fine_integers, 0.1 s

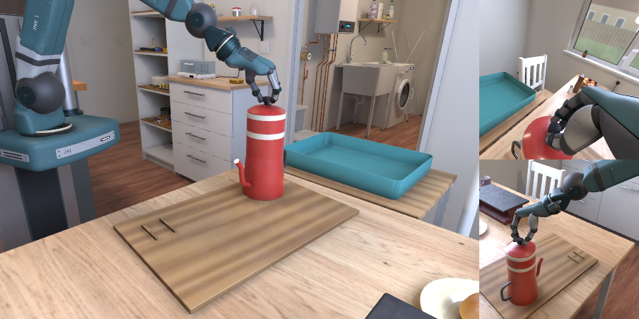R 632 178 1022, 15 38 -91, 98 -20 7, 16, tips 15 30 124, 21 61 126, 4 60 125. Camera 888 -608 1162, -36 87 -35, 92 39 2
63240,17803,102171,-22272,-18452,-5326,1585,1525,2959,12405,2148,6088,12596,422,6001,12479

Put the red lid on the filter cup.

63253,17804,102101,-22273,-18449,-5322,2244,1525,2559,12405,2148,6488,12596,422,6501,12479
